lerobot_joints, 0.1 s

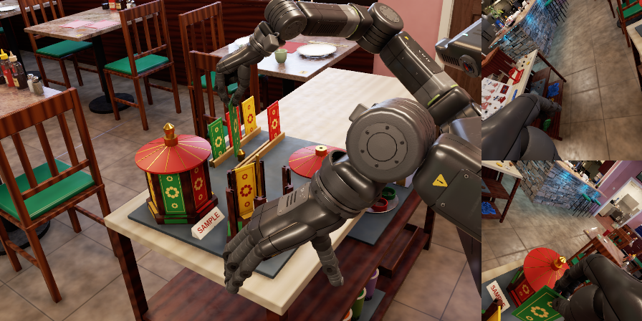R joints 143 37 -106 85 92 -73 47, 588 -179 326, 12 1 -99, 99 3 12, 0, tips 15 41 124, 24 54 125, 7 54 125, -10 42 56, -22 42 51. L joints 14 120 29 101 114 -79 25, 410 380 344, 0 0 -100, -100 0 0, 96, tips 15 12 123, 21 -106 124, 4 -106 125, -13 -107 122, -28 -104 102. Torso joints 193. Base. Camera 360 788 748, 19 -84 -51, -98 -18 -8
{"right_j1.pos": 142.7, "right_j2.pos": 36.7, "right_j3.pos": -106.1, "right_j4.pos": 85.5, "right_j5.pos": 92.2, "right_j6.pos": -73.1, "right_j7.pos": 47.4, "right_grip.pos": 0, "right_thumb_x.pos": 15.0, "right_thumb_y.pos": 41.2, "right_thumb_z.pos": 123.7, "right_index_x.pos": 23.8, "right_index_y.pos": 53.6, "right_index_z.pos": 125.4, "right_middle_x.pos": 6.6, "right_middle_y.pos": 53.8, "right_middle_z.pos": 125.2, "right_ring_x.pos": -9.8, "right_ring_y.pos": 42.0, "right_ring_z.pos": 56.1, "right_little_x.pos": -21.9, "right_little_y.pos": 42.0, "right_little_z.pos": 50.8, "left_j1.pos": 14.2, "left_j2.pos": 120.2, "left_j3.pos": 28.8, "left_j4.pos": 101.4, "left_j5.pos": 114.0, "left_j6.pos": -79.4, "left_j7.pos": 24.6, "left_grip.pos": 100, "left_thumb_x.pos": 15.0, "left_thumb_y.pos": 12.0, "left_thumb_z.pos": 123.1, "left_index_x.pos": 21.1, "left_index_y.pos": -105.6, "left_index_z.pos": 124.2, "left_middle_x.pos": 4.0, "left_middle_y.pos": -106.2, "left_middle_z.pos": 125.3, "left_ring_x.pos": -12.6, "left_ring_y.pos": -106.9, "left_ring_z.pos": 121.5, "left_little_x.pos": -28.2, "left_little_y.pos": -104.4, "left_little_z.pos": 102.2, "t1.pos": 192.9, "forward.pos": 0.0, "left.pos": 0.0, "turn_left.pos": 0.0}

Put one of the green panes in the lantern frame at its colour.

{"right_j1.pos": 141.6, "right_j2.pos": 30.5, "right_j3.pos": -104.6, "right_j4.pos": 83.9, "right_j5.pos": 93.2, "right_j6.pos": -71.3, "right_j7.pos": 48.4, "right_grip.pos": 0, "right_thumb_x.pos": 22.8, "right_thumb_y.pos": 84.3, "right_thumb_z.pos": 94.5, "right_index_x.pos": 17.7, "right_index_y.pos": 29.5, "right_index_z.pos": 112.4, "right_middle_x.pos": 3.8, "right_middle_y.pos": 30.8, "right_middle_z.pos": 110.1, "right_ring_x.pos": -9.9, "right_ring_y.pos": 42.2, "right_ring_z.pos": 56.0, "right_little_x.pos": -21.3, "right_little_y.pos": 41.2, "right_little_z.pos": 51.5, "left_j1.pos": 14.1, "left_j2.pos": 120.2, "left_j3.pos": 28.8, "left_j4.pos": 101.4, "left_j5.pos": 114.0, "left_j6.pos": -79.3, "left_j7.pos": 24.6, "left_grip.pos": 100, "left_thumb_x.pos": 15.0, "left_thumb_y.pos": 12.0, "left_thumb_z.pos": 123.1, "left_index_x.pos": 21.1, "left_index_y.pos": -105.6, "left_index_z.pos": 124.2, "left_middle_x.pos": 4.0, "left_middle_y.pos": -106.2, "left_middle_z.pos": 125.3, "left_ring_x.pos": -12.6, "left_ring_y.pos": -106.9, "left_ring_z.pos": 121.5, "left_little_x.pos": -28.2, "left_little_y.pos": -104.4, "left_little_z.pos": 102.2, "t1.pos": 193.4, "forward.pos": -0.1, "left.pos": 0.0, "turn_left.pos": 0.0}
